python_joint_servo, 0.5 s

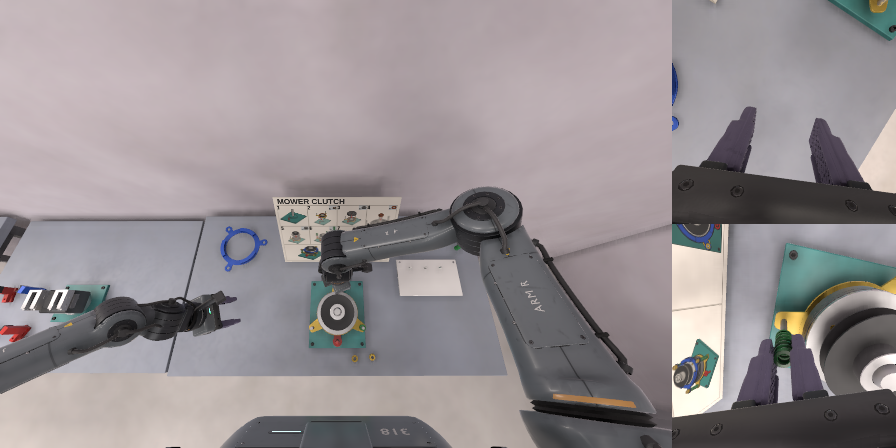R joints 78 6 -119 98 -62 -16 70, 338 -4 130, 0 0 -100, -93 -37 0, 18. L joints 81 88 -132 128 -30 -14 -139, 242 320 158, 12 -33 -94, -94 -34 0, 55. Torso joints 642. Base. Head 0 67. Camera 218 0 901, 39 0 -92, 0 -100 0
right.servo_j([1.370, 0.097, -2.077, 1.710, -1.077, -0.271, 1.218])
right.gripper.move(0.018)
left.servo_j([1.407, 1.542, -2.305, 2.233, -0.525, -0.253, -2.418])
left.gripper.move(0.055)
torso.move(0.642)
base.move(0.000, 0.000, 0.000)
head.move(-0.001, 1.169)

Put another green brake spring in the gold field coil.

right.servo_j([1.283, 0.074, -2.125, 1.592, -0.999, -0.300, 1.128])
right.gripper.move(0.000)
